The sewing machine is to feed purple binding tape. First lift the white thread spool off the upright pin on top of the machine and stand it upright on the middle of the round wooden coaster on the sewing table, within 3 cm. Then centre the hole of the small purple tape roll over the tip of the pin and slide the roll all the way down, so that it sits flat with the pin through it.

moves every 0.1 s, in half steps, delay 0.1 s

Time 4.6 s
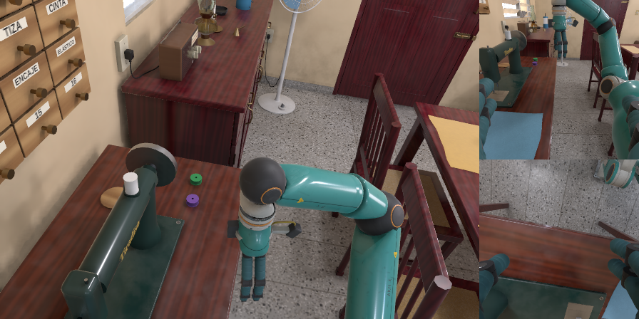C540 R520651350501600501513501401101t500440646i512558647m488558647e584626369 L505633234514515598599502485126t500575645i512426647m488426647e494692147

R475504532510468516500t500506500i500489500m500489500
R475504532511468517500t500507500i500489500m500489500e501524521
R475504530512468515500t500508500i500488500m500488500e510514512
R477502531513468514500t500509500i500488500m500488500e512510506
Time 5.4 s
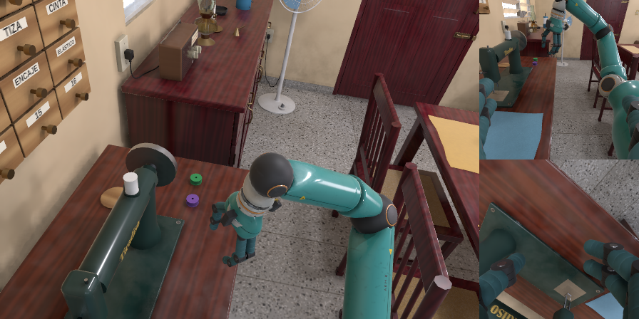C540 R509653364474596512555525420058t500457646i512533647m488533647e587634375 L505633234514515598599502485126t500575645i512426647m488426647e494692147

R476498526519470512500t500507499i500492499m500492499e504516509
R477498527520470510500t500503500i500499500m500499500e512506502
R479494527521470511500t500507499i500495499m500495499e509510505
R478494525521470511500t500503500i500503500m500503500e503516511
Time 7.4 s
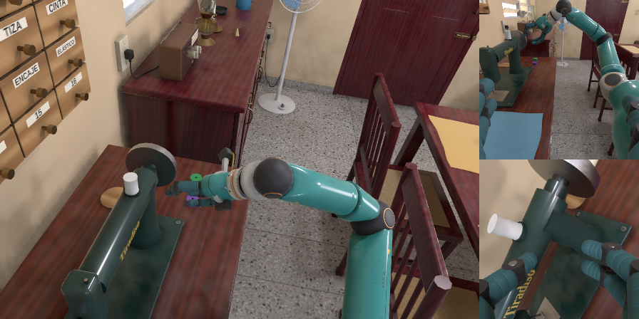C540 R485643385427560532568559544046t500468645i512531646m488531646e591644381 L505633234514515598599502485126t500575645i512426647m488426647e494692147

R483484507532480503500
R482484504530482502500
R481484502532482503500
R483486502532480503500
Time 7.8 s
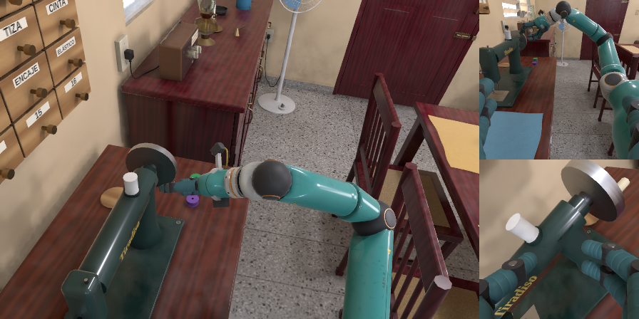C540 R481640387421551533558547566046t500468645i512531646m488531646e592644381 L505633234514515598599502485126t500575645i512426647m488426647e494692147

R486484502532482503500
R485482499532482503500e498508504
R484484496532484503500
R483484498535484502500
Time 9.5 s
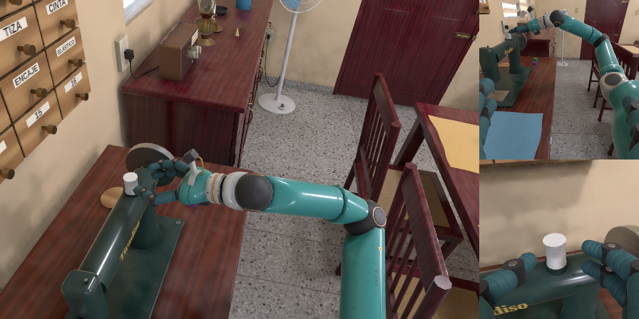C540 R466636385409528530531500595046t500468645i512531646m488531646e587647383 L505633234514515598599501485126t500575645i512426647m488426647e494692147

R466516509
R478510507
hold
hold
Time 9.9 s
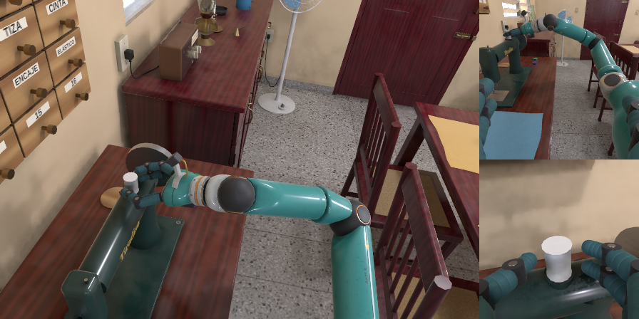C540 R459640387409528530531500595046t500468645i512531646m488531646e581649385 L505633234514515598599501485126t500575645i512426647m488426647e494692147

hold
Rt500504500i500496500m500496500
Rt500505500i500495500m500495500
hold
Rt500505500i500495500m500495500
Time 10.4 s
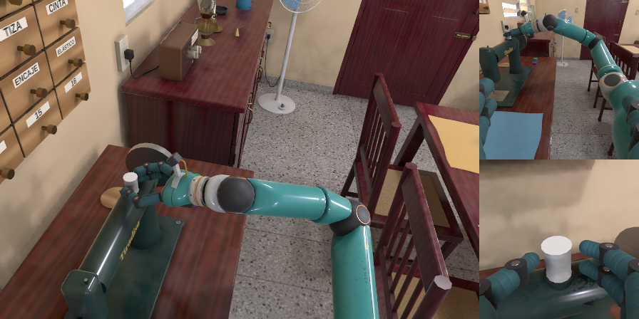C540 R459640387409528530531500595039t500472645i512528646m488528646e581649385 L505633234514515598599502485126t500575645i512426647m488426647e494692147

Rt500505500i500495500m500495500
Rt500505500
Rt500505500i500495500m500495500
Rt500505500i500496500m500496500
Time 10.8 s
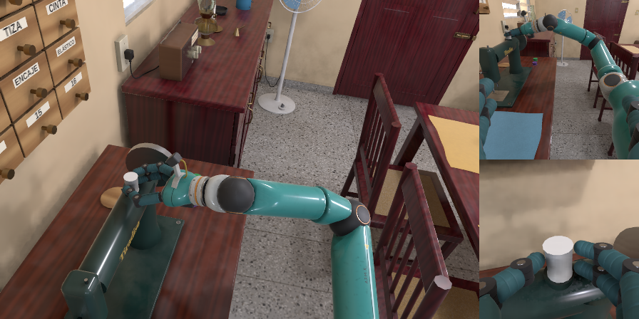C540 R459640387409528530531500595028t500477645i512523646m488523646e581649385 L505633234514515598599502485126t500575645i512426647m488426647e494692147

Rt500505500i500496500m500496500
Rt500499500i500501500m500495500
Rt500502499i500498499m500499499
Rt500507497i500495498m500496498
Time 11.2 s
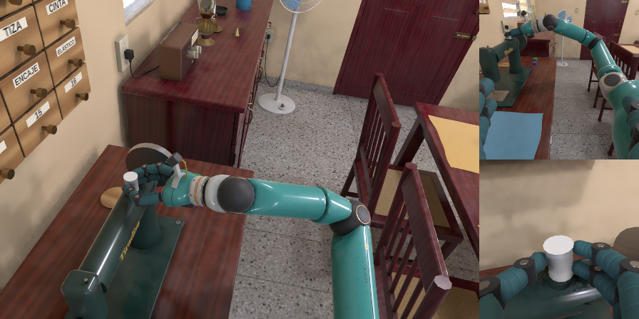C540 R459640387409528530531500595025t500479646i512522647m488519647e581649385 L505633234514515598599502485126t500575645i512426647m488426647e494692147

Rt500512496i500492498m500494498
Rt500512496i500492498m500493498
R500496500i500492498
R502474501t500510497m500492498
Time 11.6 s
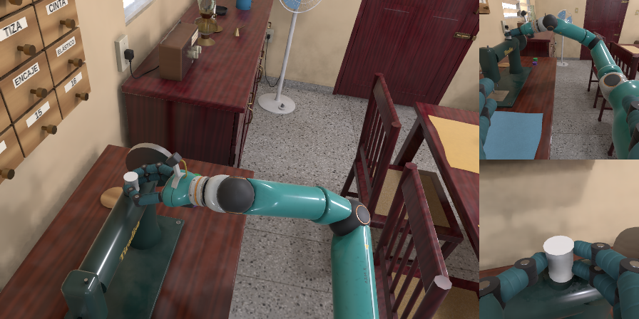C540 R459640386409528530531500595022t500481645i512521646m488520646e581649385 L505633234514515598599502485126t500575645i512426647m488426647e494692147

R502452501
R502438501
R503436504
R506446519
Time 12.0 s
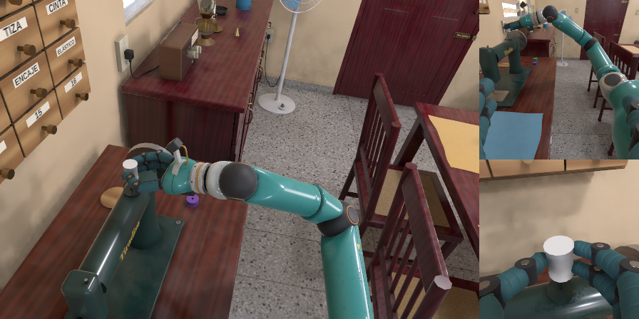C540 R459629387409528530531500595022t500481645i512520646m488519646e575652386 L505633234514515598599502485126t500575645i512426647m488426647e494692147

R512458542
R521478569500502500500
R526496590
R529508601500502500500e552482495
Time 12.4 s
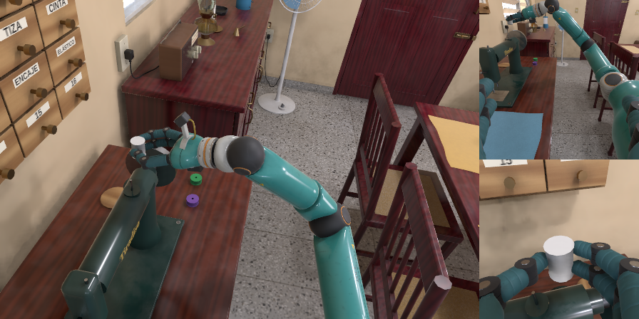C540 R462621398409528531532500595022t500481645i512521646m488519647e571654386 L505633234514515598599502485126t500575645i512426647m488426647e494692147

R529514605500502500500e539488495
R527520604500502500500
R526526601 L500500500
R525530600500504500500
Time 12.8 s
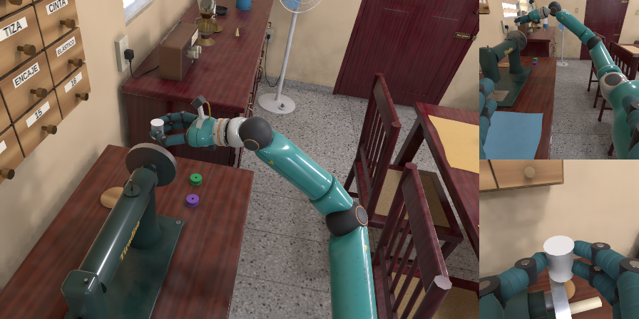C540 R468625421410528532533500594022t500481645i512521646m488519647e580651385 L505633234514515598599502485126t500575645i512426647m488426647e494692147

R523538600
R520550596499502497500
R518558588499502497500
R514572573
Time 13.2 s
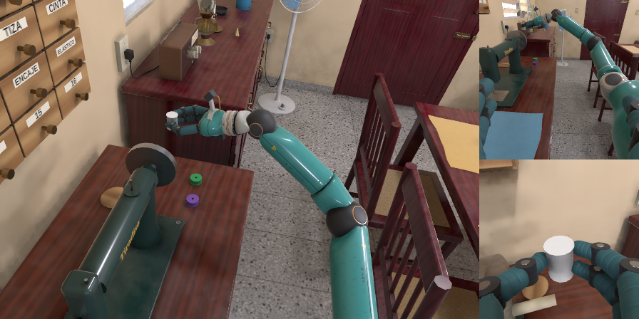C540 R473634442410530533535500594022t500481645i512521646m488519647e580651385 L505633234514515598599502485126t500575645i512426647m488426647e494692147

R511584557
R507596539501504498500
R502604523
R498608508
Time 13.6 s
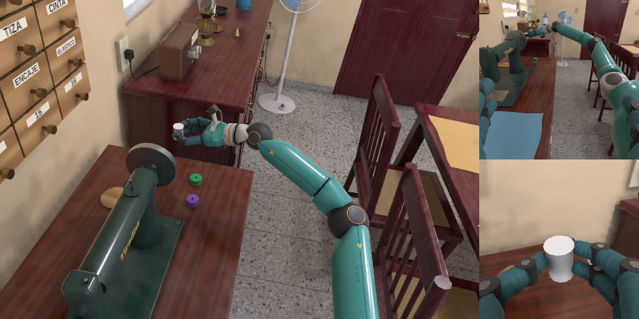C540 R475654453411530535536500593022t500481645i512521646m488519647e582653386 L505633234514515598599502485126t500575645i512426647m488426647e494692147

R496606500498502499500
R488602498499502497500
R479592498
R459574497499500497500
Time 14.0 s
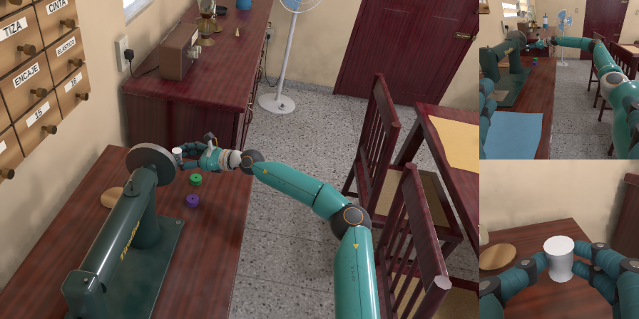C540 R473676454412531536538500593022t500481645i512521646m488519647e584655386 L505633234514515598599502485126t500575645i512426647m488426647e494692147

R444558496
R438542497
R445526498
R467514499499502497500
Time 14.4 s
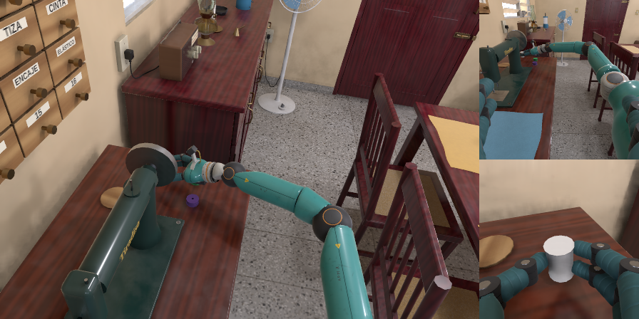C540 R462687453412532536538500593022t500481645i512521646m488519647e574659388 L505633234514515598599502485126t500575645i512426647m488426647e494692147

R489504499
R500500500500500500500
R500500500
hold
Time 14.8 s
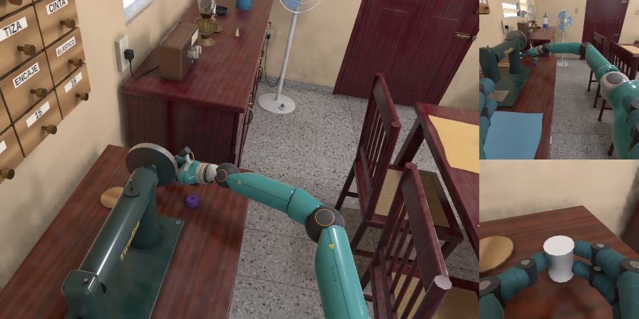C540 R459689453413533536538500592022t500481645i512521646m488519647e570661388 L505633234514515598599502485126t500575645i512426647m488426647e494692147

hold
hold
R479502505498500499500
R456506511
R445510515499502497500
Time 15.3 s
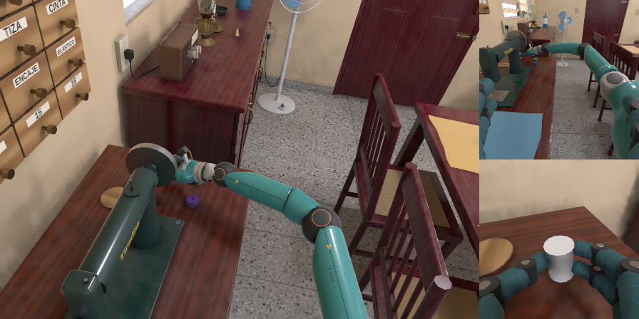C540 R456689454413533536538500593022t500481645i512521646m488519647e568661388 L506633234514515598599502485126t500575645i512426647m488426647e494692147

R445508515498502495500
R445506506e426516482
R445510497500500500500e433514481
R451508486501498503500
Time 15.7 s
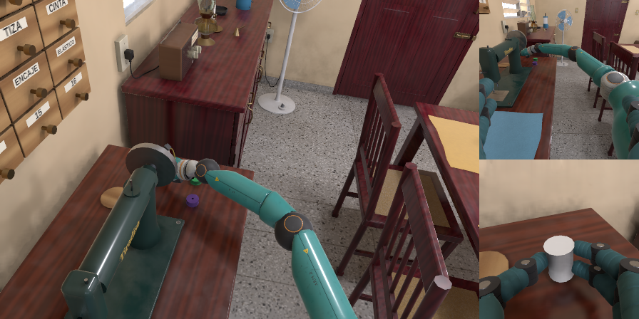C540 R444690456414536536538500592022t500481645i512521646m488519647e552666386 L505633234514515598599502485126t500575645i512426647m488426647e494692147

R457508478503496504500
R463506472504494506500
R465506464502492505500
R474506459501486503500
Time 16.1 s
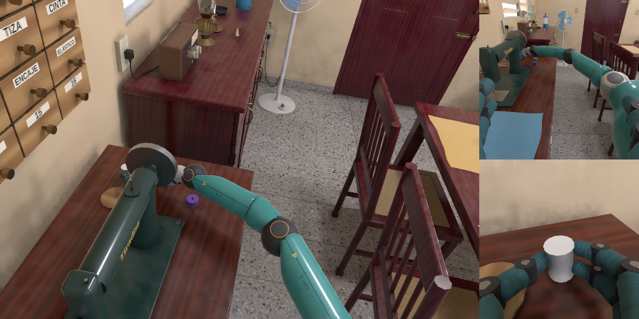C540 R435692450411533533535500594022t500481645i512521646m488519647e544669383 L505633234514515598599502485126t500575645i512426647m488426647e494692147

R484502458501478503500
R490500454501472503500
R493498453501470503500
R495498453499470502500
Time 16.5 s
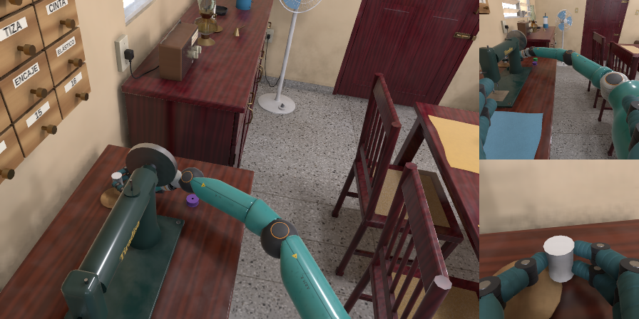C540 R431692440407531518518500598022t500481645i512521646m488519647e544671384 L505633234514515598599502485126t500575645i512426647m488426647e494692147

R495500457499472502500
R496502469502480501500
R498504479502490501500
R501506489
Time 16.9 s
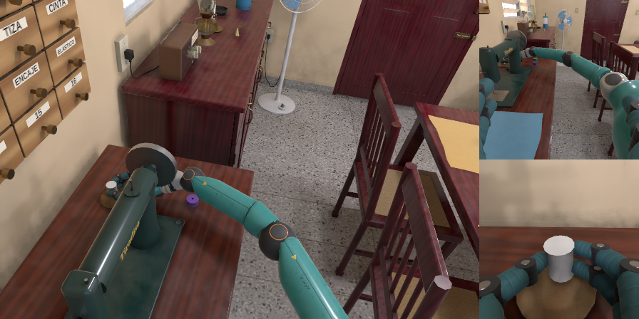C540 R430693432405530501501499600022t500481645i512521646m488519647e544673383 L505633234514515598599502485126t500575645i512426647m488426647e494692147

R502510496t500509497i500491497m500491496
R500508500
R498504499
hold
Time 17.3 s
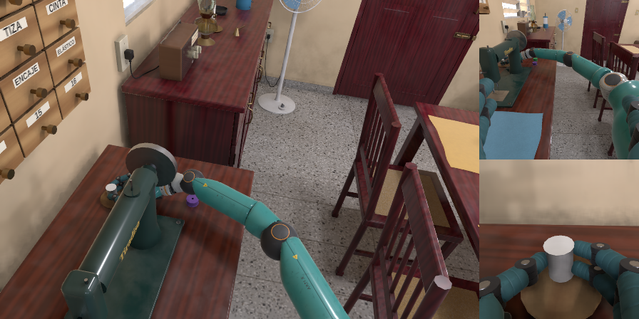C540 R430694431405530501501500600022t500481645i512520646m488519646e545673384 L505633234514515598599502485126t500575645i512426647m488426647e494692147

hold
Rt500504499i500496499m500496499
Rt500499500i500499500m500500501
Rt500498500i500502500m500501500
Rt500498500i500503500m500503500
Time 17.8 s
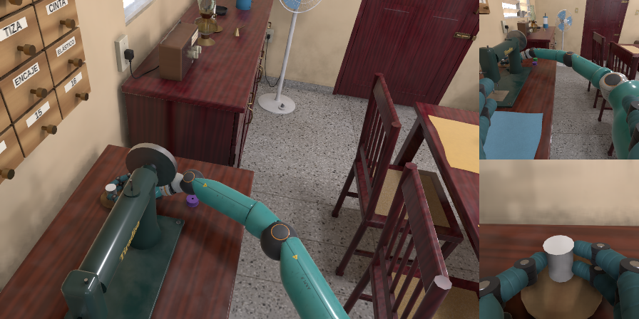C540 R430694431405530501501500600024t500480645i512521647m488520646e545674384 L506633234514515598599502485126t500575645i512426647m488426647e494692147

Rt500497500i500504500m500504500
Rt500492500i500508500m500508500
Rt500487500i500511500m500511500
Rm500510500
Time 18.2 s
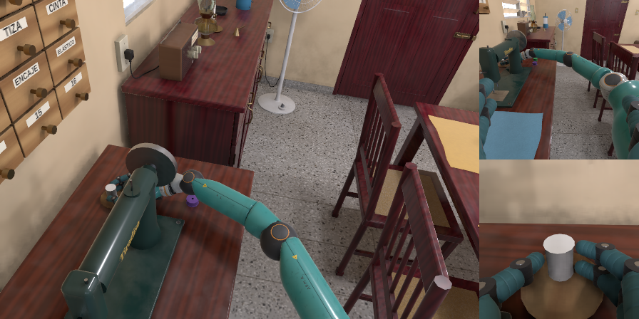C540 R430694431405530501501500600035t500474646i512527647m488525646e545674384 L505633234514515598599502485126t500575645i512426647m488426647e494692147

hold
hold
hold
hold
R507498504500500496500
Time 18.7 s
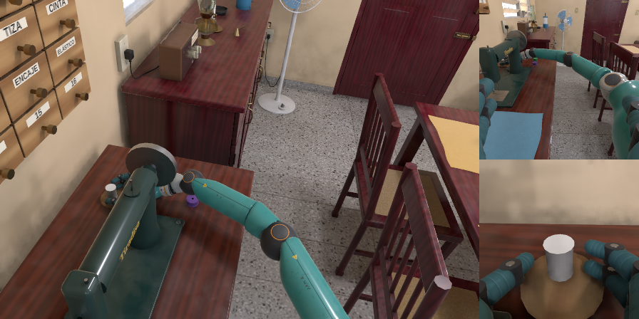C540 R430694431405530501501500600051t500465645i512534647m488533646e545674384 L505633234514515598599502485126t500575645i512426647m488426647e494692147

R518494509499502488500
R525494513499504484500
R527496514499504484500
R525500517498504486500
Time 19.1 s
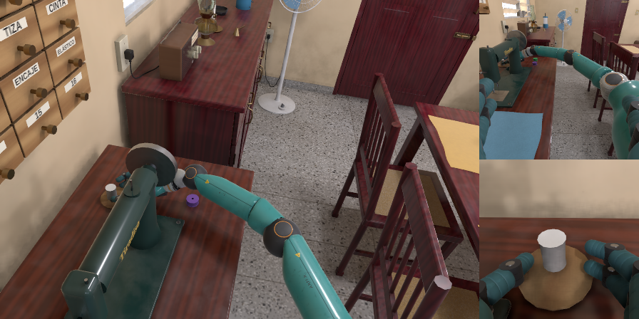C540 R434694433408538503503500600051t500465645i512534647m488533646e546671384 L505633234514515598599502485126t500575645i512426647m488426647e494692147

R520502522498506490500
R514502525499508493500
R512502529501508494500
R507502530500510496500
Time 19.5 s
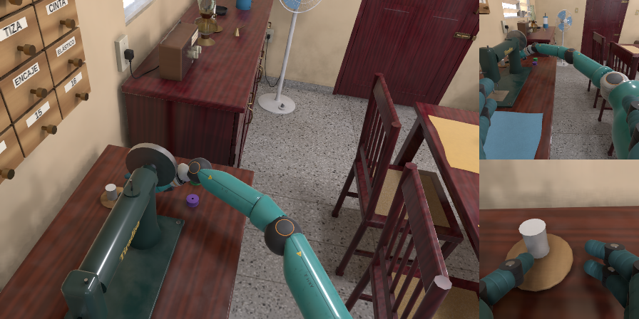C540 R438694438411544507507500600051t500465645i512534647m488533646e546669384 L505633234514515598599502485126t500575645i512426647m488426647e494692147

R505502534500516500500
R504500540501524503500
R504500545501530503500
R501500546502530505500
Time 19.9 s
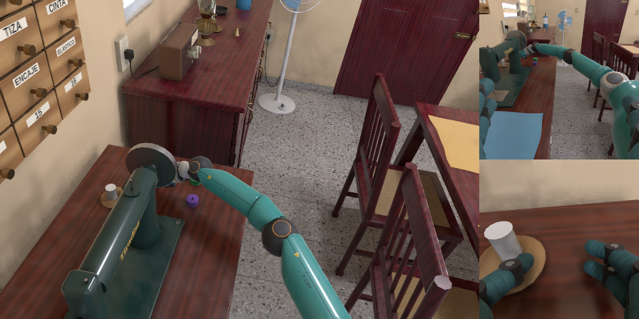C540 R439694446412544519521500598052t500465645i512534647m488533646e545669383 L505633234514515598599502485126t500575645i512426647m488426647e494692147

R501500546502530505500
R502500535500524504500
R501498516
hold
